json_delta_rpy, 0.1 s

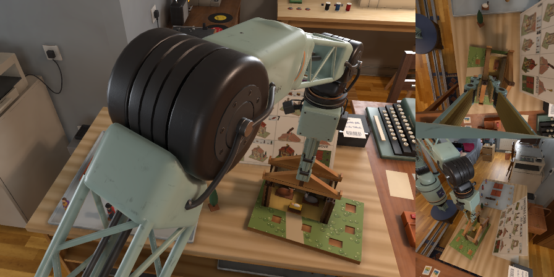R 837 -431 208, 0 1 -100, 98 -20 -1, 17. Base. Camera 185 -286 888, 73 13 -67, 16 -99 -2

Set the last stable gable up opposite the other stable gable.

{"arm": {"position": {"x": 0.0, "y": -0.1, "z": -1.2}, "grip": 0.00}}
